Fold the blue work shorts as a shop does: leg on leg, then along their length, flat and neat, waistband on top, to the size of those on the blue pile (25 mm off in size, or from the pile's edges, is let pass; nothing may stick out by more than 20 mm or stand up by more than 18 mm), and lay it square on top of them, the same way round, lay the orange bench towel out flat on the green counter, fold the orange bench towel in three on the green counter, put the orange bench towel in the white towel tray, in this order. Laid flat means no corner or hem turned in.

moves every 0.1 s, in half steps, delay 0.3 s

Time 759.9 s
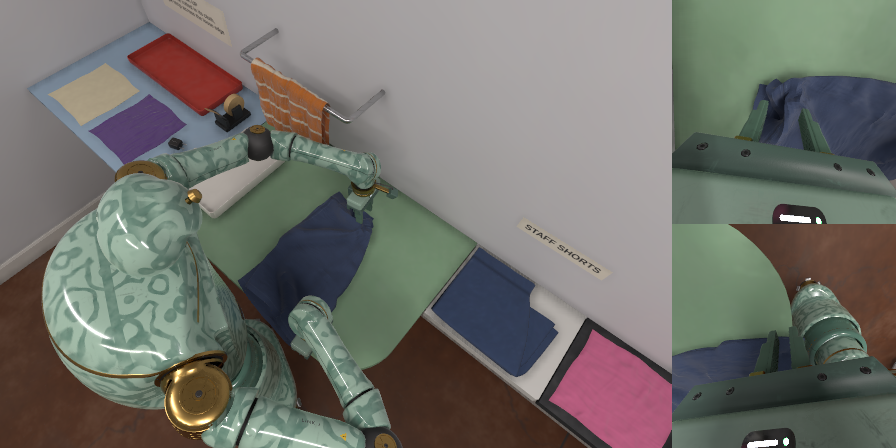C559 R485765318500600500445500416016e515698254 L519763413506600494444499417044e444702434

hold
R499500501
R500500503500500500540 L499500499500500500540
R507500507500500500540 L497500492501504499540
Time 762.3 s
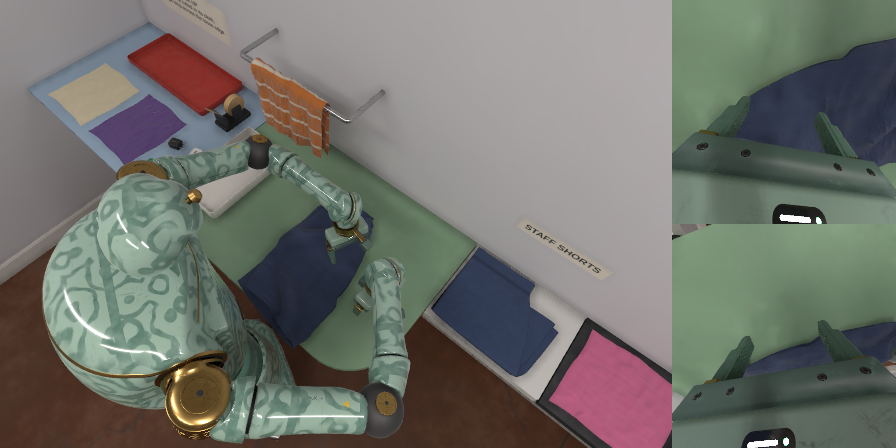C559 R520767348491599510432501427091e517701271 L506767381506599488409501458091e444709431

hold
B500500501
B500500508
B500500522
B500500538
L499498501 B500500551
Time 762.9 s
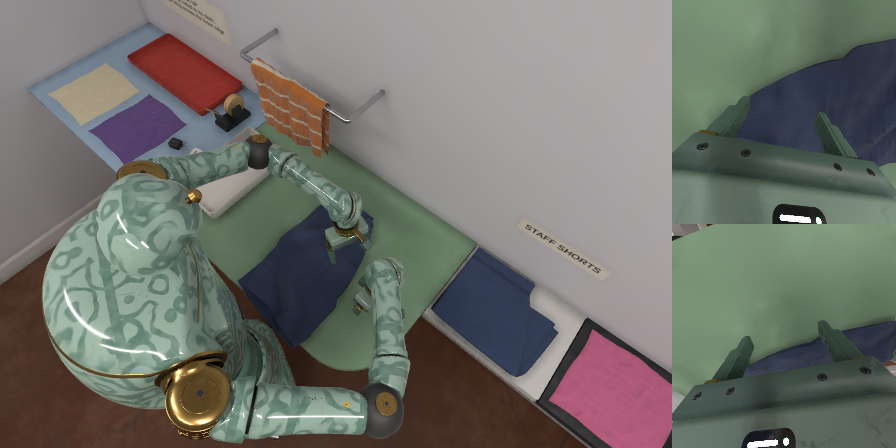C559 R520767349491599510432501427091e517701272 L506767381506599488409500458091e443709432

B500500561
B500500567
B500500569
B500500568
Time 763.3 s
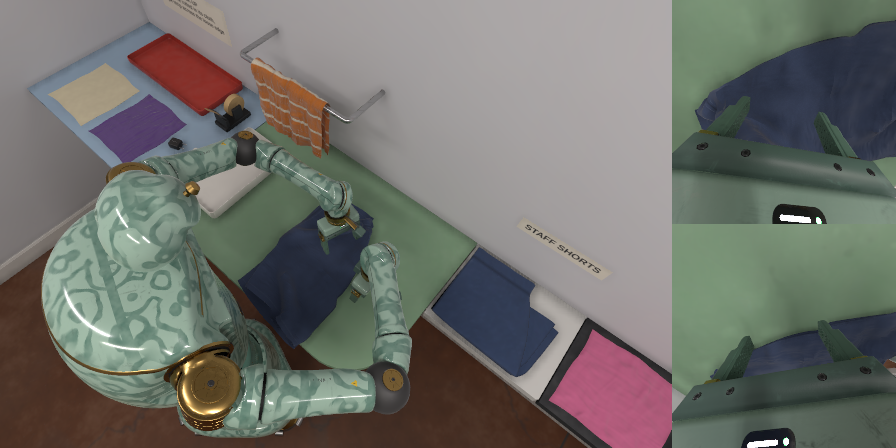C559 R515767364489599509442501419091e523701290 L498767394508599488415500447091e426709437

B500500563
B500500553
B500500541
B500500526
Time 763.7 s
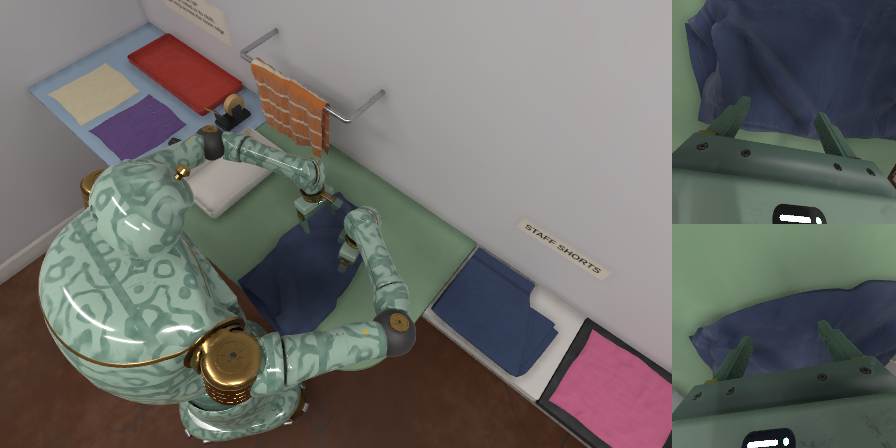C559 R504767387488599506460501409091e526701316 L480767413510599490428500430091e402709440

B500500511
B503497502
B507492499
B512487499
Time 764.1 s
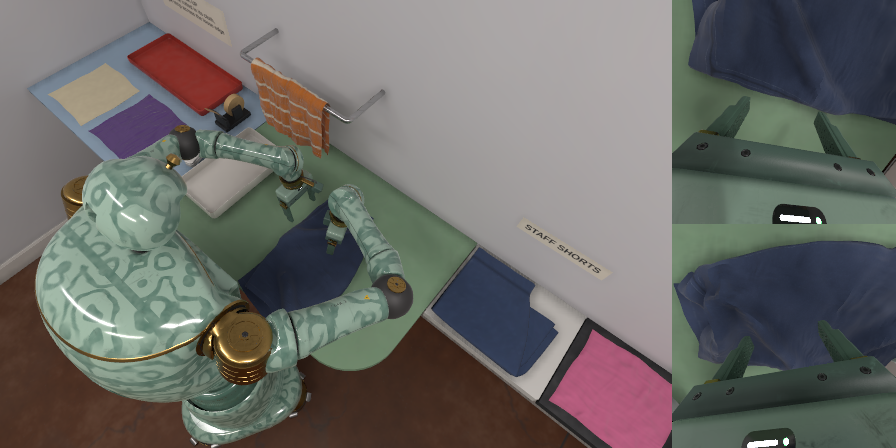C559 R496767398487599505470501405091e526701327 L470767421511599491436500423091e391709440

B515483500
B518480500
B519479500
B519479500
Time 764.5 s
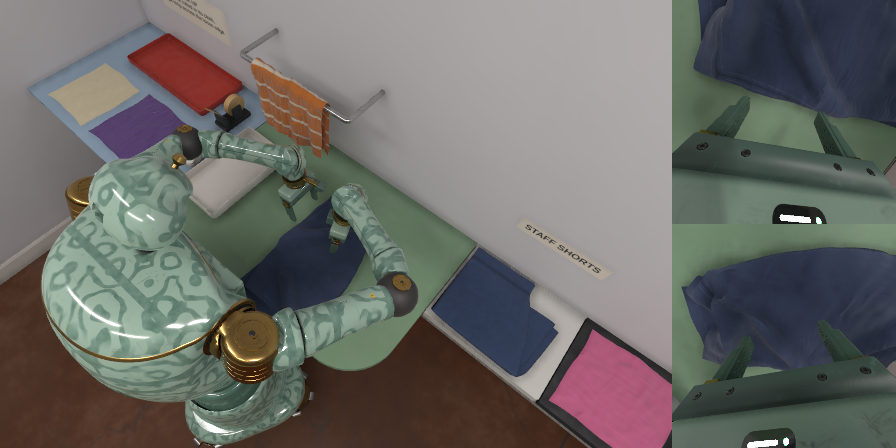C559 R501767398487599505470501405091e533701327 L475767421511599491436501423091e399709440

B518480501
B515484501
B510488500
B505494500
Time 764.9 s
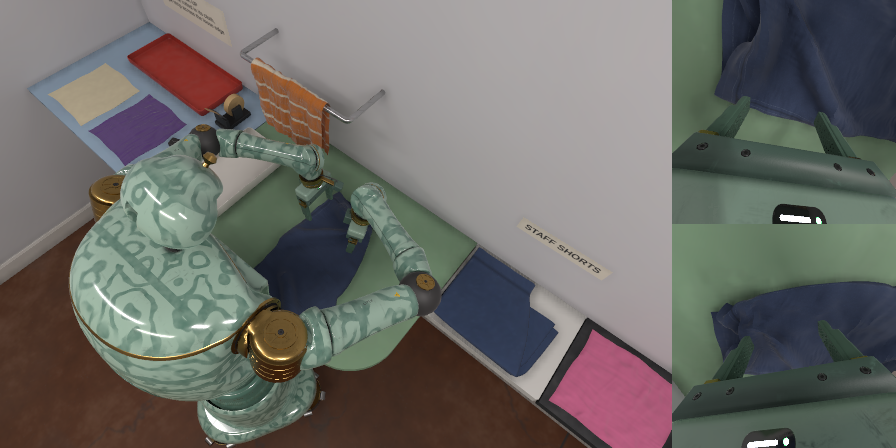C559 R514767398487599505470501405091e545701327 L488767422511599491436500423091e411709441

hold
hold
hold
hold
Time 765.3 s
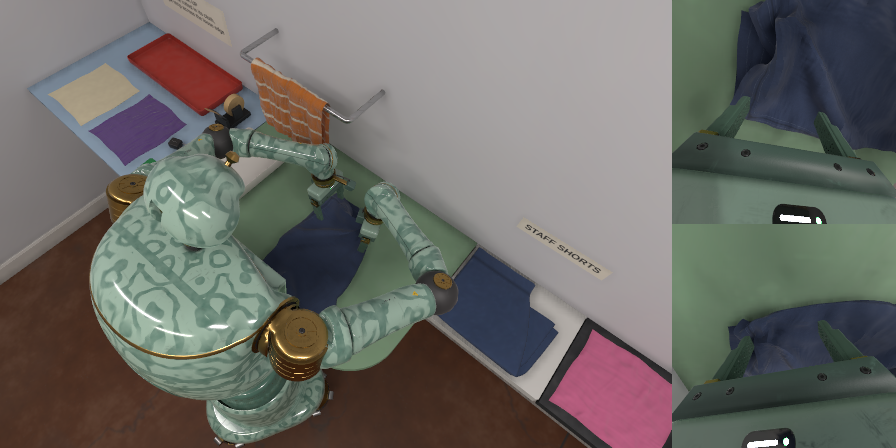C559 R520767399487599505470501405091e550701328 L493767422511599491436500423091e415709441

hold
hold
hold
R496504496500502500500 L501502501
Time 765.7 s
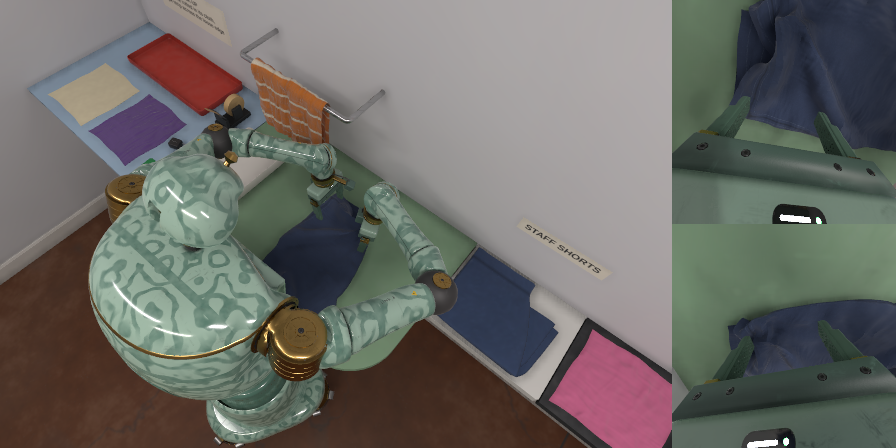C559 R519767399487599505470501405091e550701328 L493767422511599491436500423091e415709441

R494510492499504499500 L503504503501500501500
R491516489498506496500 L504506504
R490522488498506496500 L505510507501500501500
R490530488498508496500 L505514507503500503500
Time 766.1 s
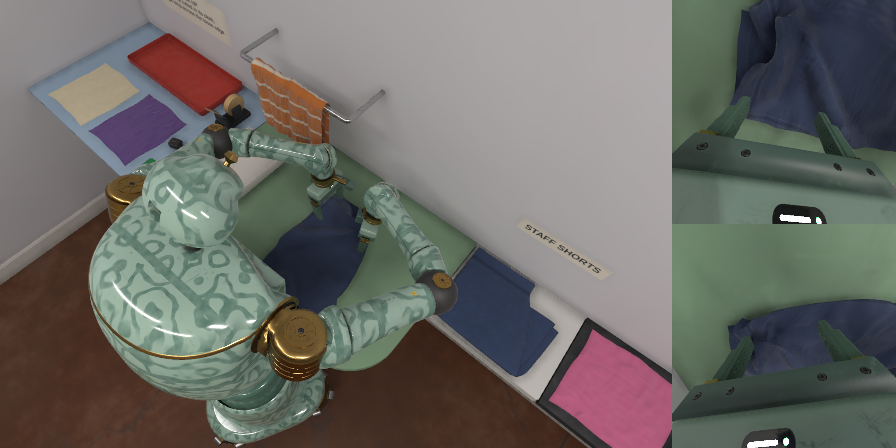C559 R519768398487599505469501405091e550701328 L493767423511599492436500423091e415709441

R491534489498510496500 L504516504
R495532493498506496500 L503516503501500501500
R497528497500504497500 L499514501
R499520499 L499510501
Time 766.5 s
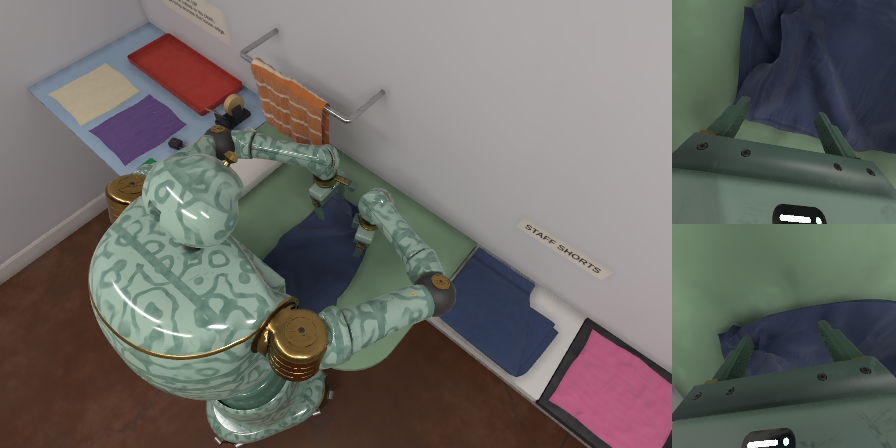C559 R517773396491599504464501407091e549704327 L494770424509599493436501423091e417710439

R501514499 L500508500
R501508499
R500502500
hold
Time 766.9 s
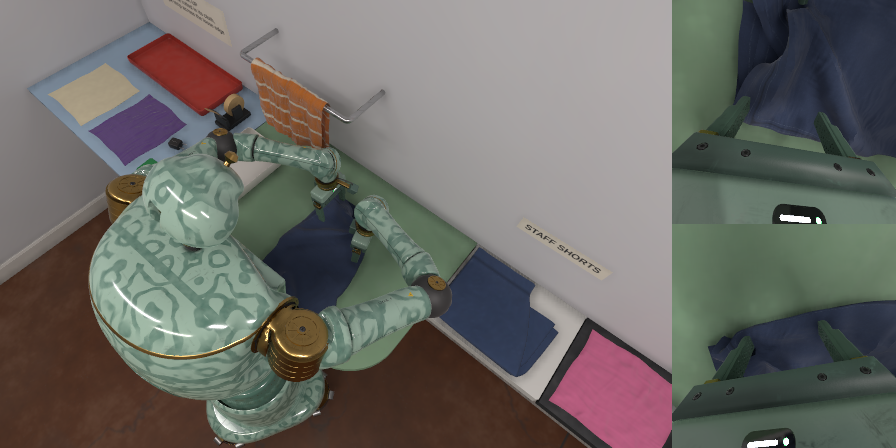C559 R516779395492600504461501408091e548707328 L495773424509599494436501423091e417711439

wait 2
R499502499
R499506499
R500508500
R500508500
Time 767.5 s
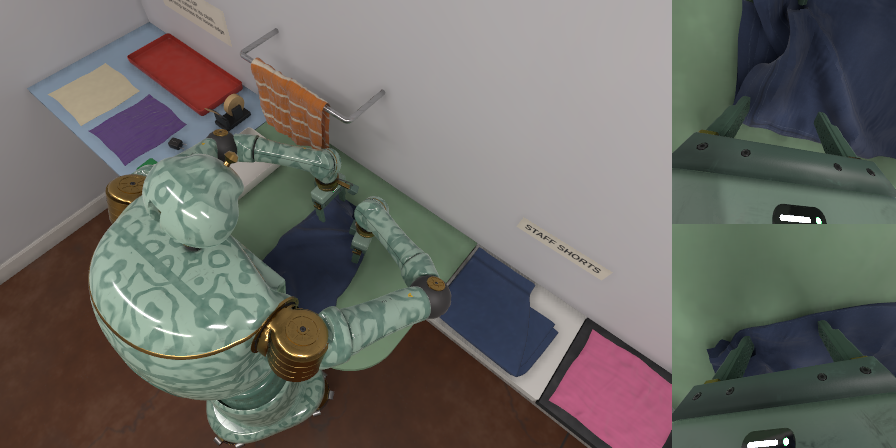C559 R516780395492600504461501408091e548707328 L495773424509599494436501423091e417712439

R499508499
R499506499500500500497
R499506499500500500490
R499508499500500500490
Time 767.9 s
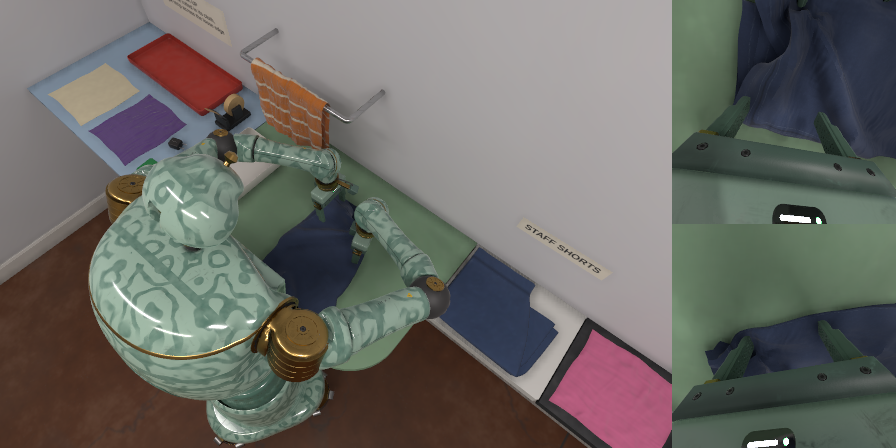C559 R516781395492600504461501408091e547708328 L495773424509599494436501423091e417711438

R501508499500500500509
hold
hold
hold
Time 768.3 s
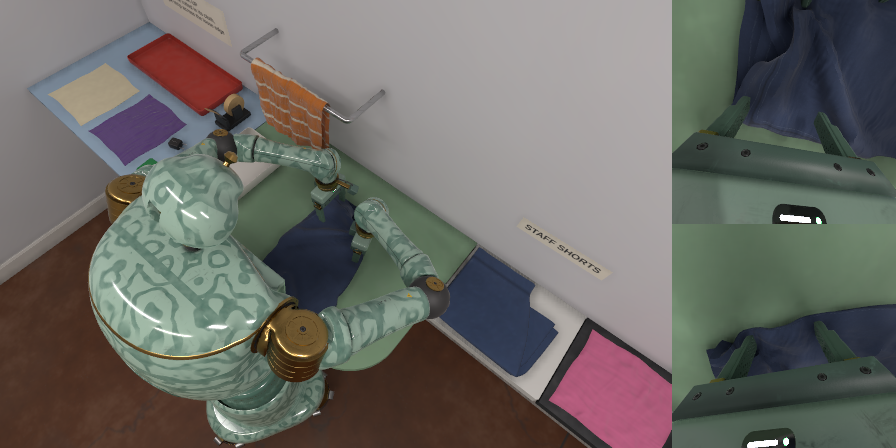C559 R516781395492600504461501408081e547708328 L495773424509599494436501423091e417712438

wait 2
L500502500
L499506501
L497510500
L496512502
L497514503
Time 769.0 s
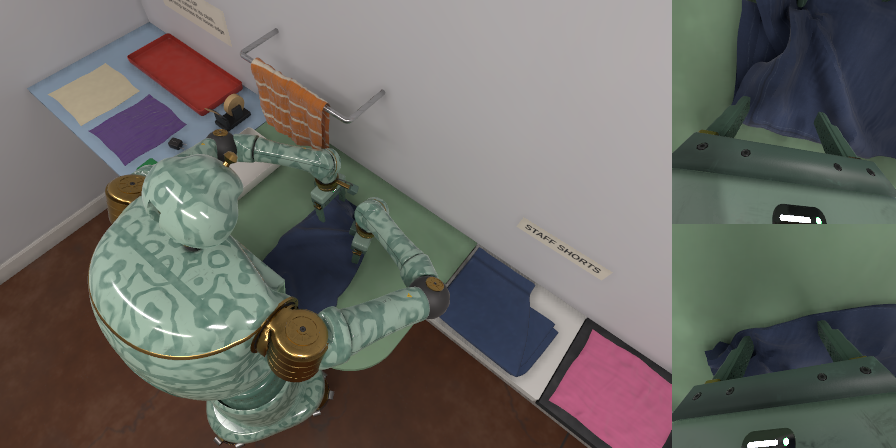C559 R516781396492600504461501408090e547708328 L495774424509599494436501423091e417712438

L497516503
L497514503
L497514503
L499510501
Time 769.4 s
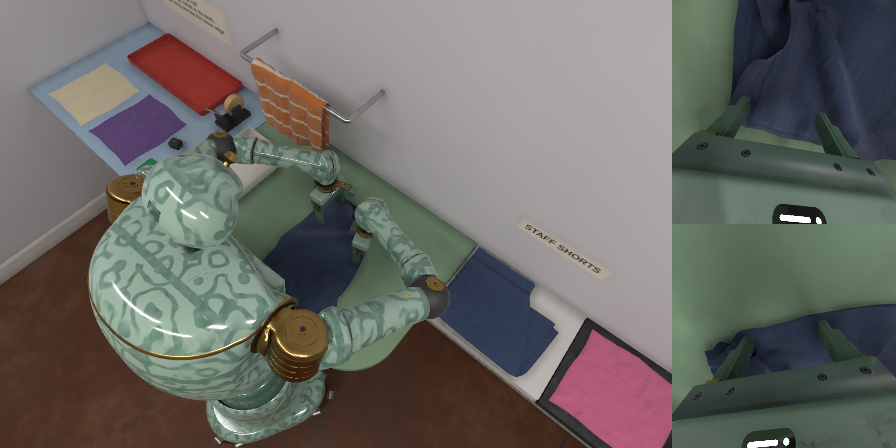C559 R516781396492600504461501408090e547708328 L494777425509599494436501423091e417714438

L500506500
L500502500
hold
hold
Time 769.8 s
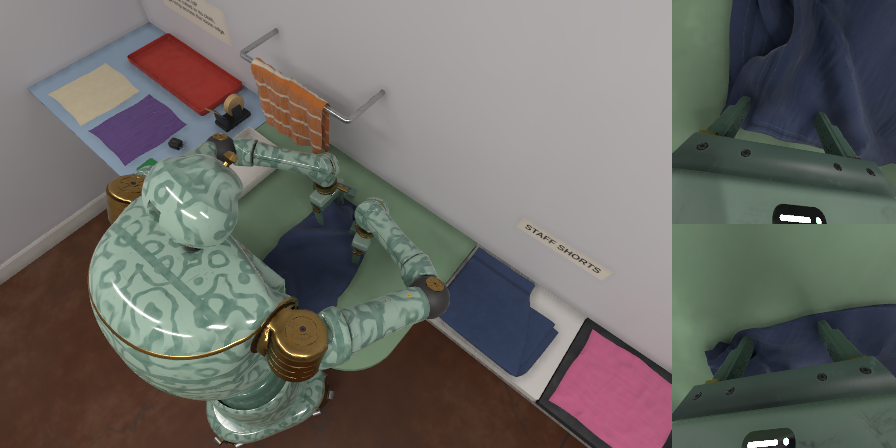C559 R516781396492600504461501408090e547708328 L493779425509599494436501423090e416715437

L500500500
L500502500
L500504500
hold
L500502500
L500502500
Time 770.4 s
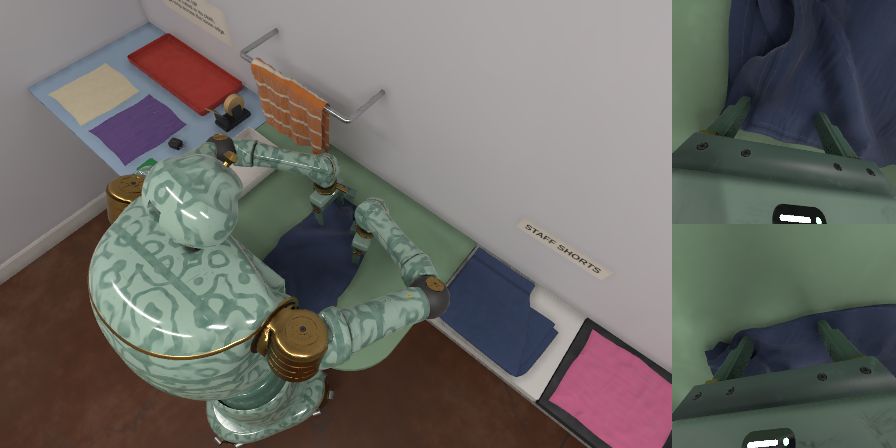C559 R516781396492600504461501408090e547708328 L493780425509599494436501423090e416715437

L500502500
L500502500
hold
hold
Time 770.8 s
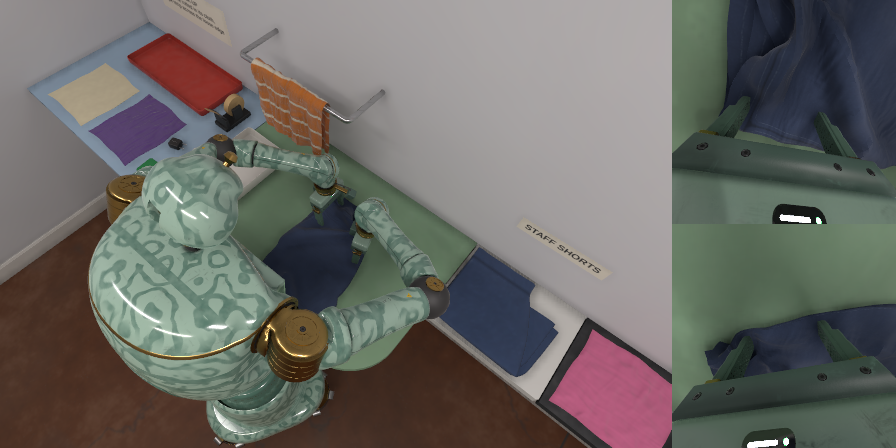C559 R516781396492600504461501408090e547708328 L493780425509599494436501423090e416715437

hold
L500502500
hold
L500502500
L499502501
L496504504
L495502509
L492502512
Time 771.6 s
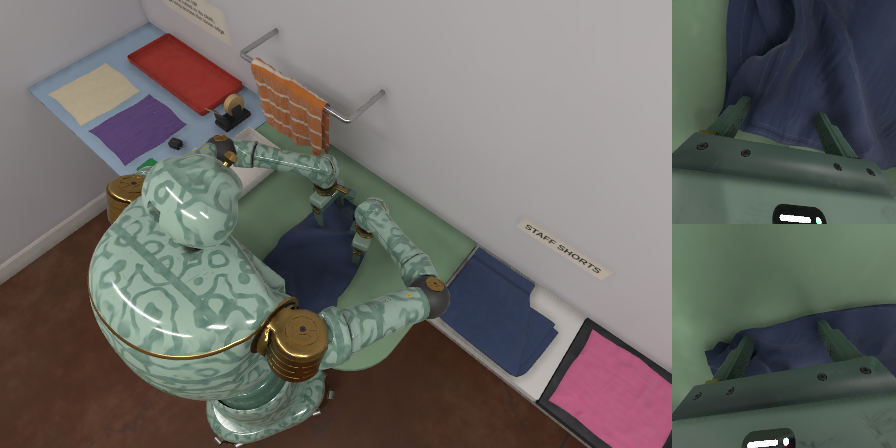C559 R516781396492600504461501408090e547708328 L493781425509599494436501423090e416716437

L491502513
L491502510
L491502510
L491502513
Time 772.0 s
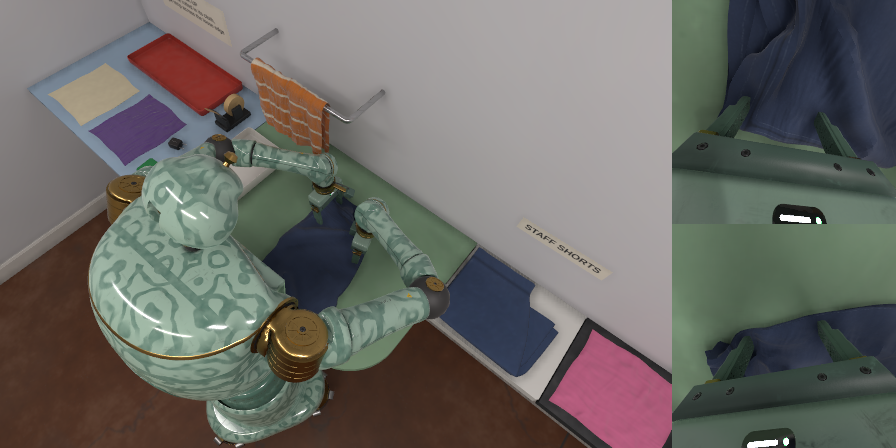C559 R516781396492600504461501408090e547708328 L492781427509599494436501423090e415716438

L491502513
L491502513
L491502513
L491504513
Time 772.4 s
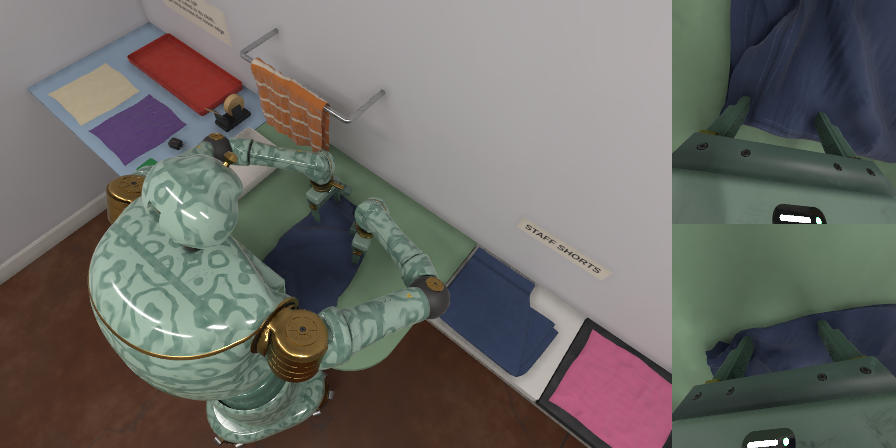C559 R516781396492600504461501408090e547708328 L490781429509599494436501423090e413715439

L491504513
L489502512
L491502510
L495502506
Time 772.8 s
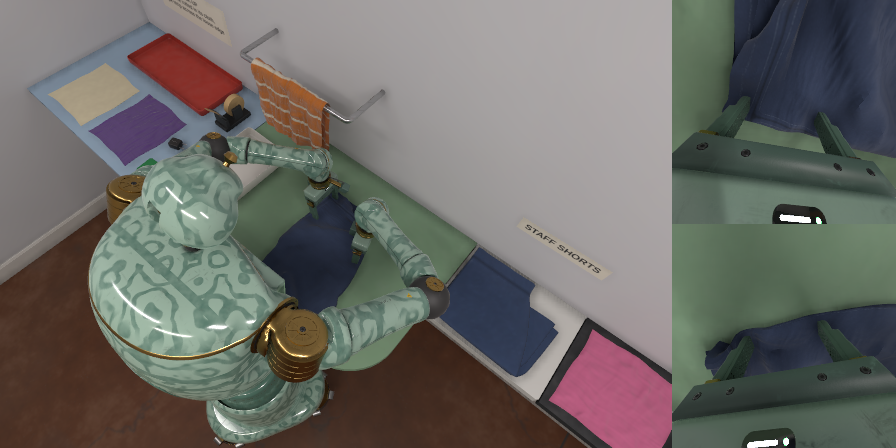C559 R516781396492600504461501408090e547708328 L489781432509599494436501423090e411715439

L497502503
L499502501501500501500
hold
hold
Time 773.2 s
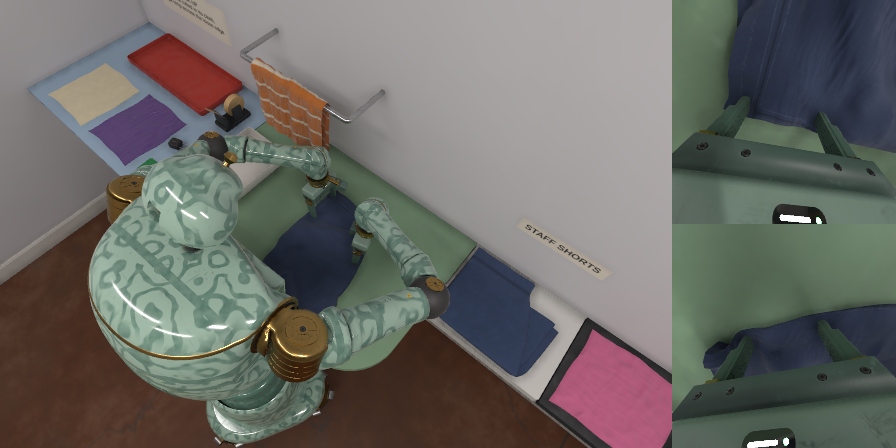C559 R516781396492600504461501408090e547708328 L487781433509599494436501423090e410715440

L497502503
L495502506
L492502509
L489502509
L488502510
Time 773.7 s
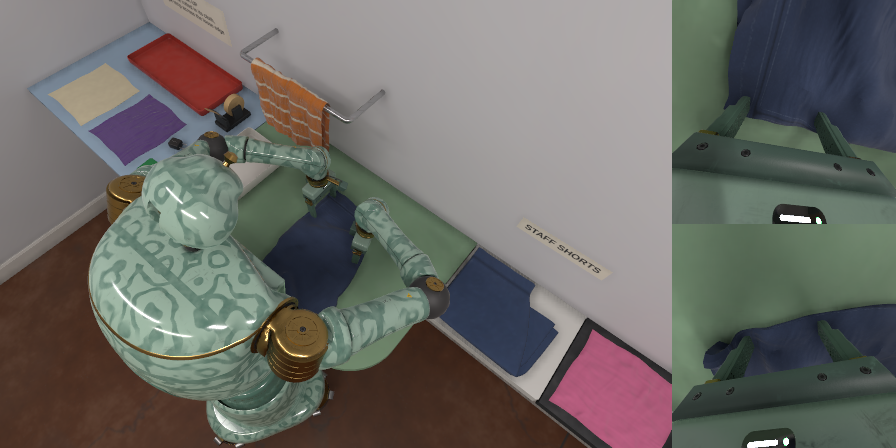C559 R516781396492600504461501408090e547708328 L487781434509599494436501423090e410715440

L488502510
L490502508
L492502509
L492500509
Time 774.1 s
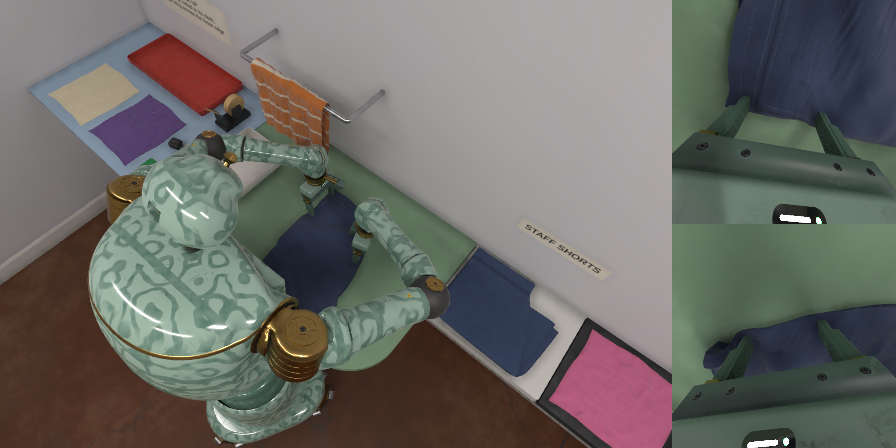C559 R516781396492600504461501408090e547708328 L485781436509599494436501423091e407715441

L489500509
L489502509
L492502509
L493502507
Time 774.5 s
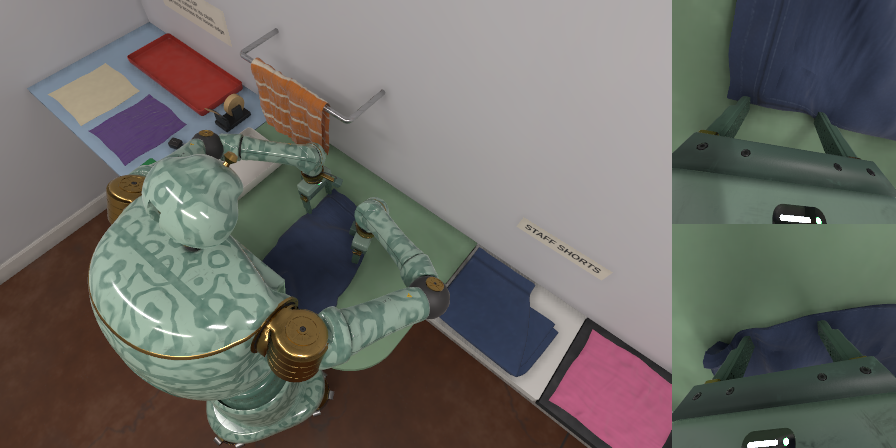C559 R516781396492600504461501408090e547708328 L483782438509599494436501423091e405715441

hold
hold
hold
L492490506
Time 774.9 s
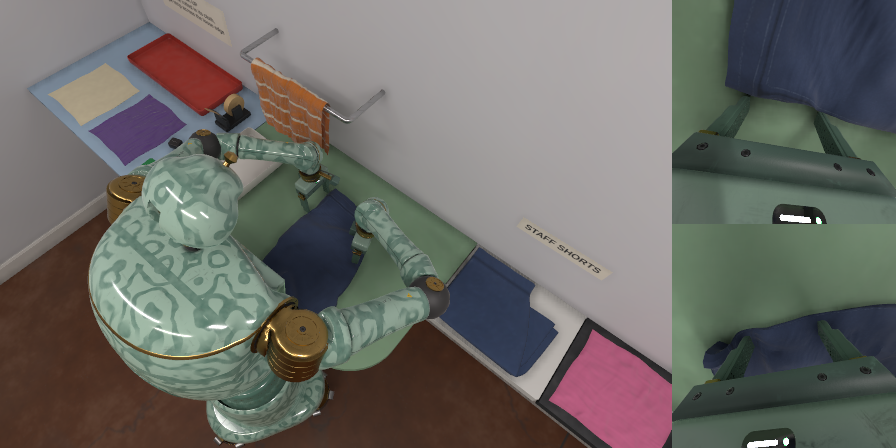C559 R516781396492600504461501408090e547708328 L481782439509599494436501423091e404715442

L485482511
L486470503
L490460491
L486452468
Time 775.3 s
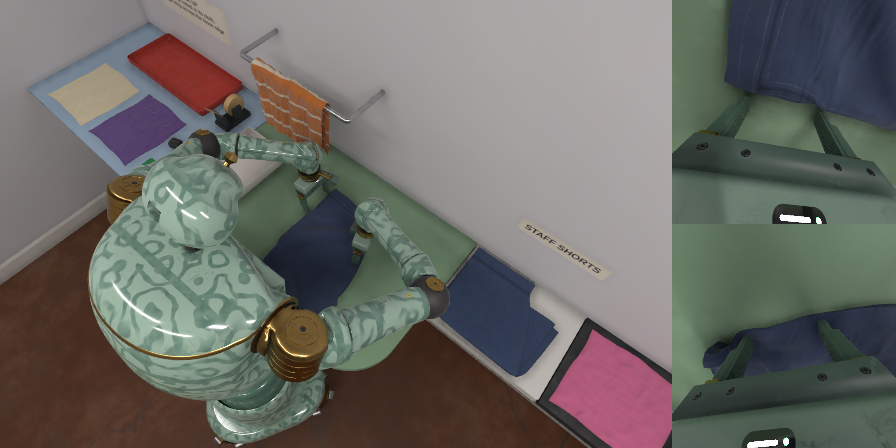C559 R516781396492600504461501408090e547708328 L480781440509599494436501423091e402714443

L482452448
L479464440
L477476439
L477486442
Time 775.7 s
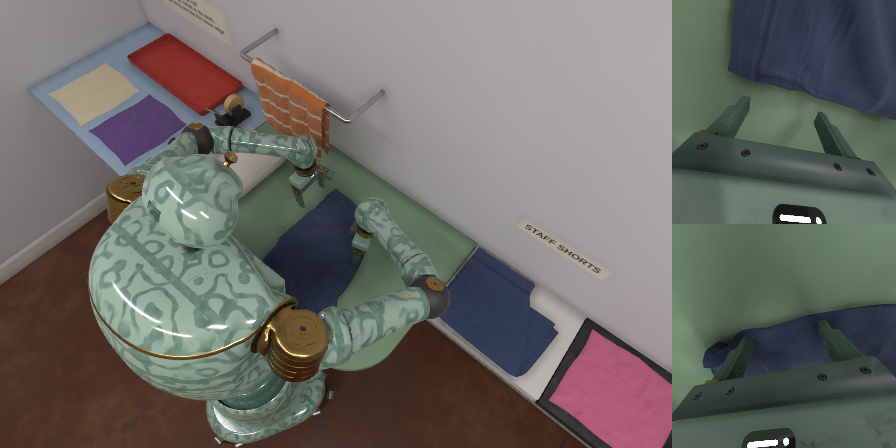C559 R516781396492600504461501408090e547708328 L477772436509599494436501423091e398709445

L479492446
L485498457
L490498469
L494500483
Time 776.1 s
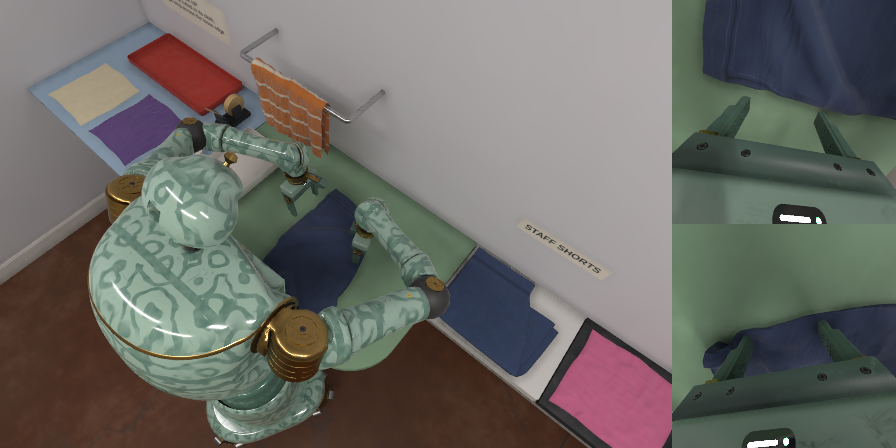C559 R516781396492600504461501408090e547708328 L472767423509599494436501423091e396708446

hold
hold
hold
hold
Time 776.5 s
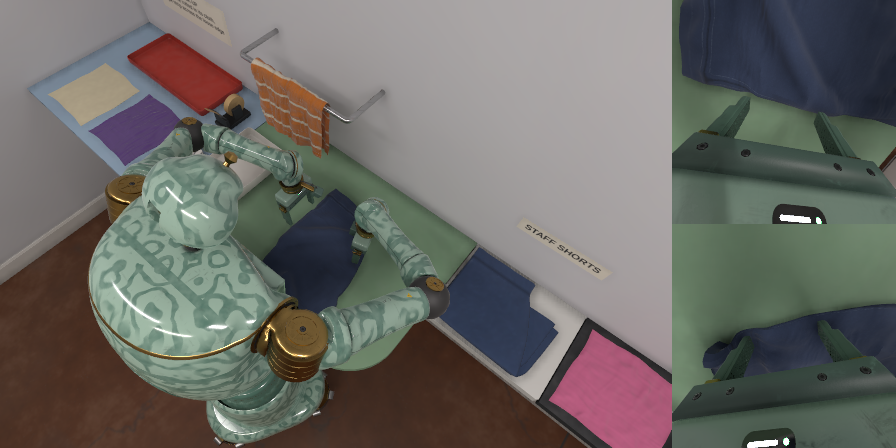C559 R516781396492600504461501408090e547708328 L470767418509599494436501423091e396708446

hold
L503500500
hold
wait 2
R499498499
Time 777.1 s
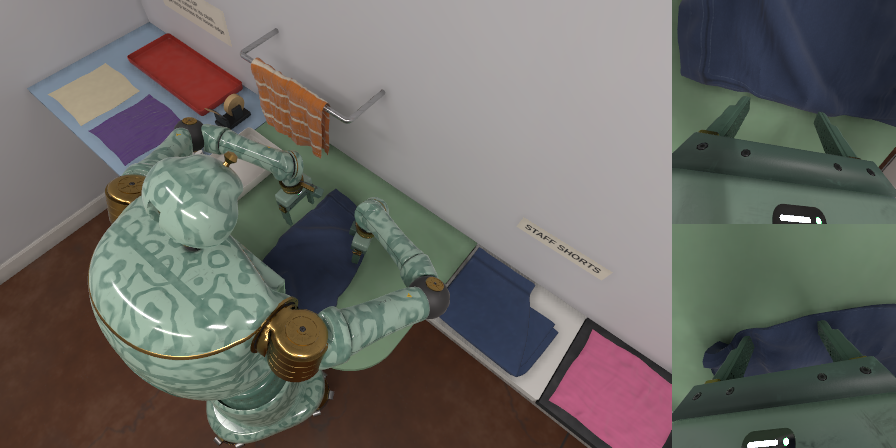C559 R516781396492600504461501408090e547708328 L470767418509599494436501423091e396708446

R500486497
R499476499501502499500
R499466501504506498500
R502464507508514500500
R505466515513520501500
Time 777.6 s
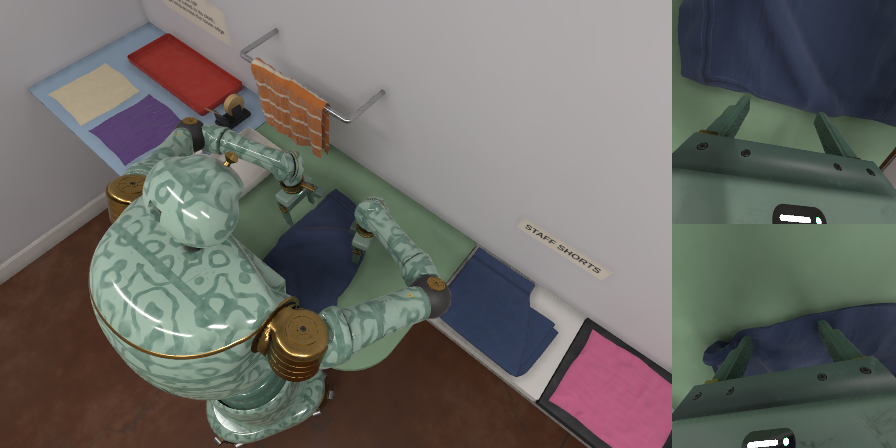C559 R516778395493600505461501408090e548706327 L470767418509599494436501423091e396708446

R507470525514522499500
R510474534513520498500
R510480536513518498500
R512488535511518499500
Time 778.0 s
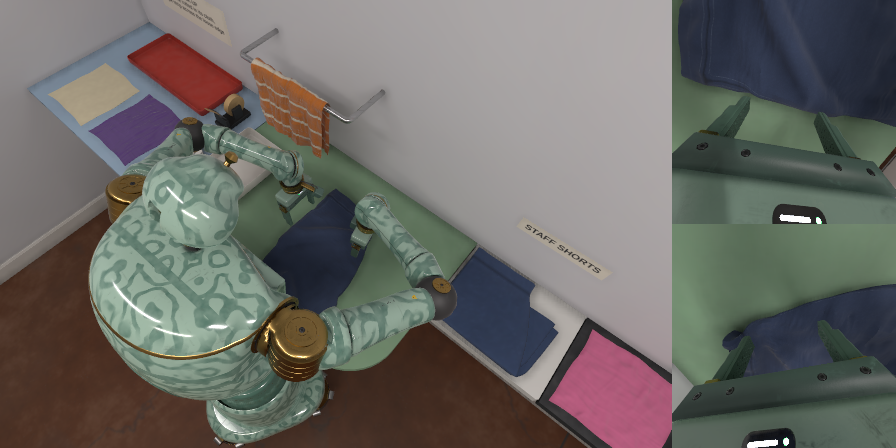C559 R517771399494599514449509415090e550703326 L470767418509599494436501423091e396708446

R508494529508514500500
R505498521506508500500
R501498511504504498500
R500500503
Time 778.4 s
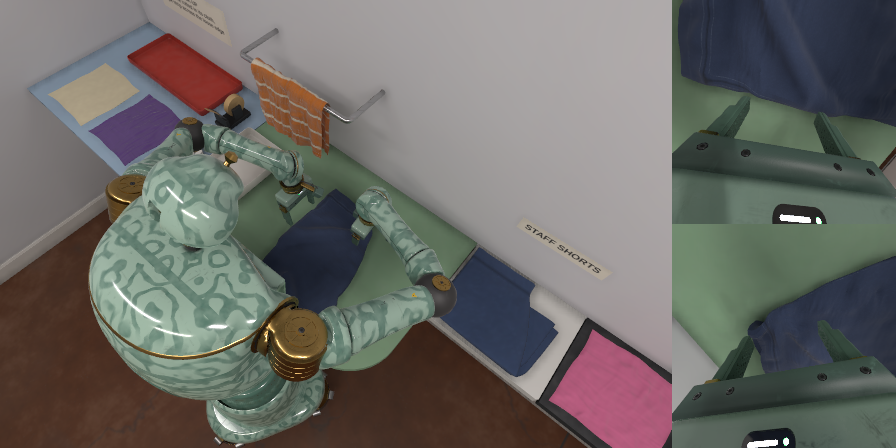C559 R520768406497597522438516423090e549703328 L470767418509599494436501423091e396708446

hold
hold
B499500500
B490500500
B477500500
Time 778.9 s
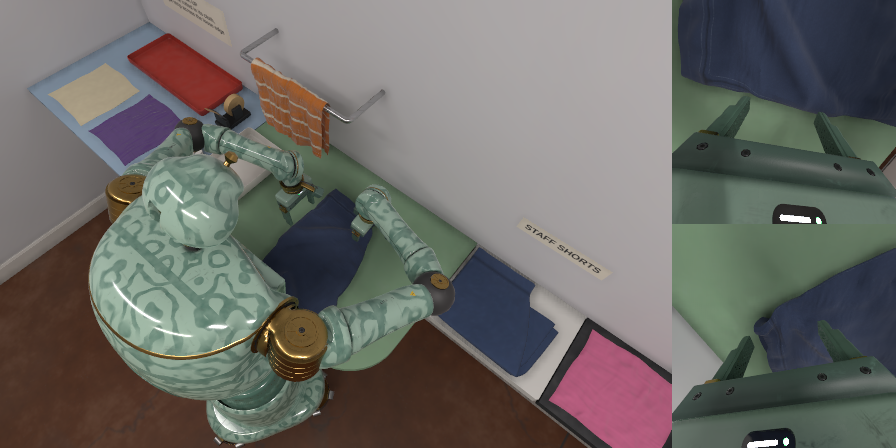C559 R520768408498597524437518424090e549703328 L470767418509599494436501423091e396708446

B466500500
B466500500
B477500500
hold
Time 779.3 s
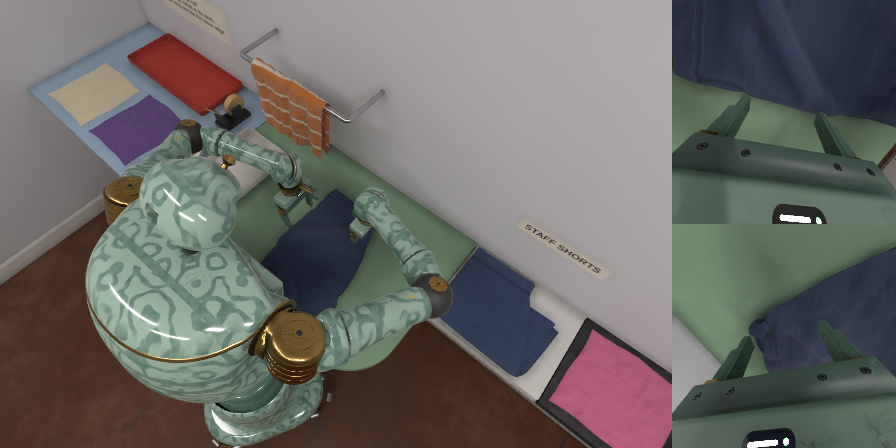C559 R516768403498597524437517424090e543703321 L466767413508599493436500423091e391708439

hold
hold
hold
hold
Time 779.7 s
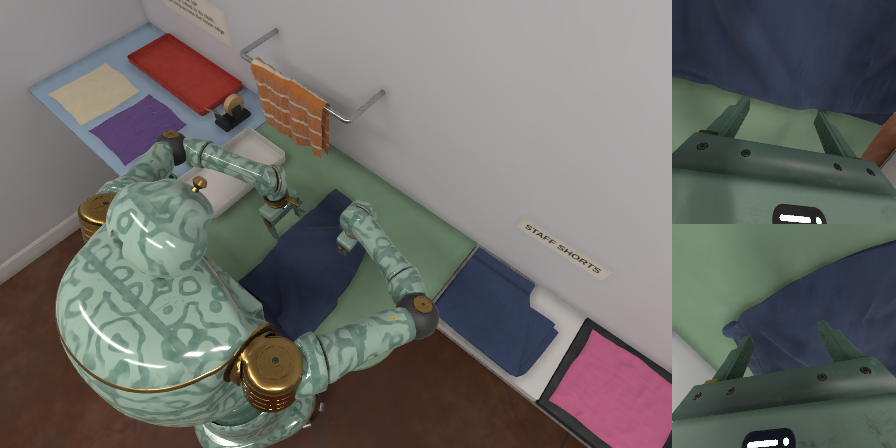C559 R511768396498597524437518424090e540703317 L461767406509599494436501423091e387708435

R500498500
hold
hold
hold
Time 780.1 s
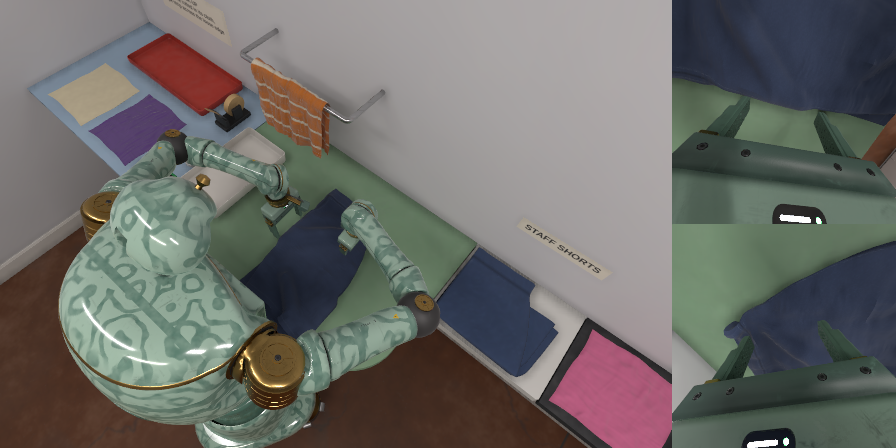C559 R511768396498597524437518424090e540703317 L461767406509599494436501423091e387708435

R500498503500500500460 L506498508501500499460
R502498507501500499460 L515500519503500497460
R502496513503500500460 L526500531504500496460
R502496518503500500460 L534500539505500494460
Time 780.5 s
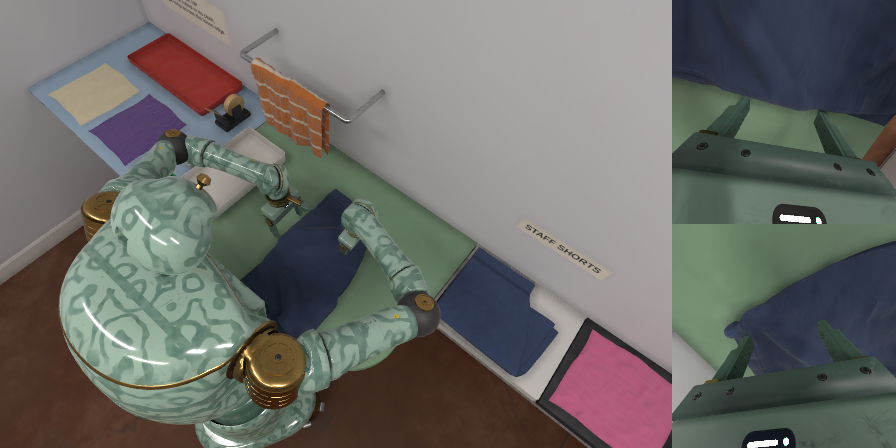C559 R511768397498597524437518424090e540703317 L461767407509599494436501423090e387708435

R504496522504500498463 L542500546508500491463
R504498528506500497500 L545500552509500490500
R503498532506500500500 L545502552508500491500
R505498537506500500500 L546502550508500491500
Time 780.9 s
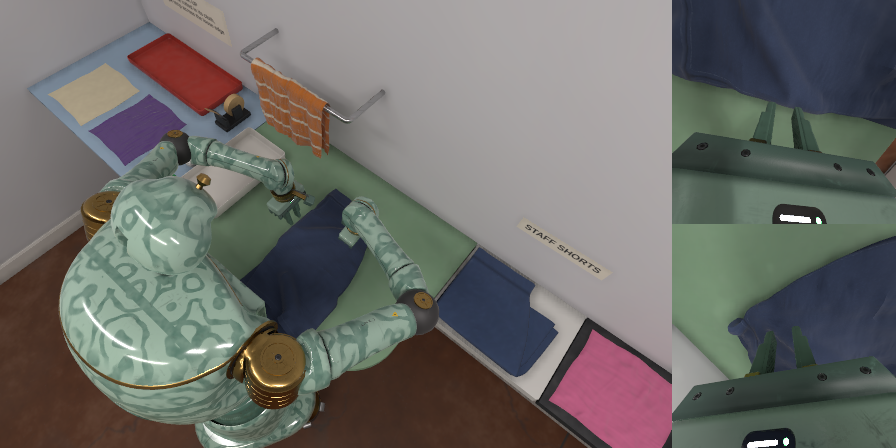C559 R512767400499597526437519424000e539703319 L467767414512599497436506423000e390708434

R506498538504500498500 L545504549509500490500
R506498538506500497500 L543506547509500490500
R505496539507500498500 L542506546509500490500
R503500544506498500500 L543508545509500490500
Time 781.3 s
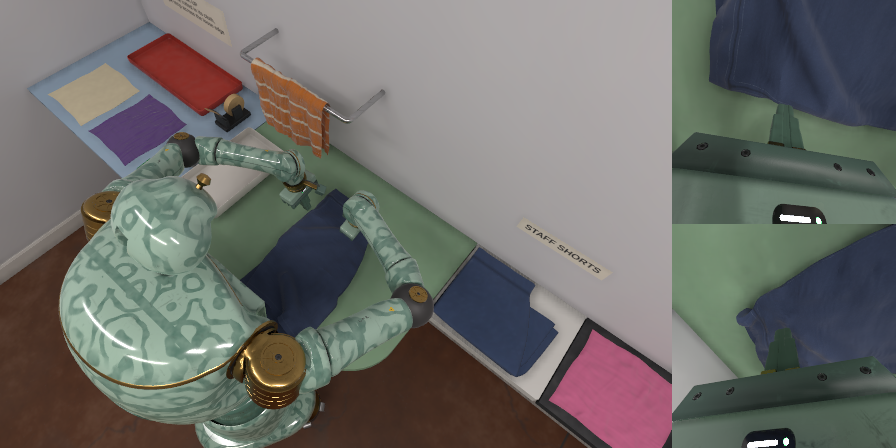C559 R513767407499596529438522425000e536704324 L478768425519598503437515424000e395710433

R505508551507498498500 L545518546509500490500
R504518555510500498500 L545528546510500492500
R503524544510500498500 L534534534508500494500
R506526527508500500500 L519536517507500493500
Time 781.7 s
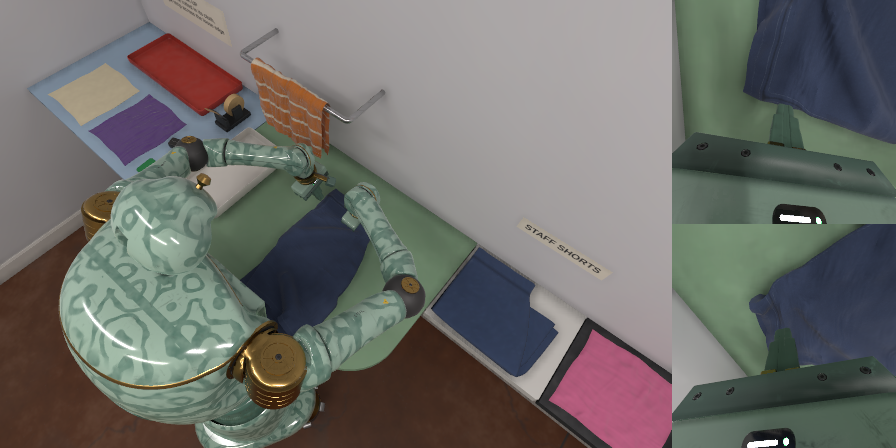C559 R514767417500595533439526425000e531705330 L487770436526596509438524425000e401712430

R505522515 L507532504
R502516507 L501524501
L500514500
hold
